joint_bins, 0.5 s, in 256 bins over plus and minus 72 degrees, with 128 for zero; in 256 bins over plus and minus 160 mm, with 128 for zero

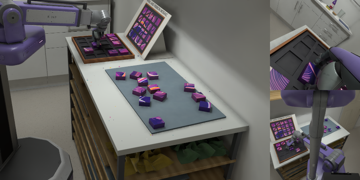R joints -45 80 50 38 -74 -86, 344 457 39, 0 0 -100, -55 84 0, 45, tips 15 16 122, 24 75 123, 6 75 123, -8 28 64, -17 30 56. Torso joints 695. Base. Camera 916 -1380 827, -15 85 -50, 98 20 5

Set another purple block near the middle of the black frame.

128 127 128 128 129 128 83 127 114 132 129 135 130 128 135 130 128 128 128 128 128 128 128 128 128 128
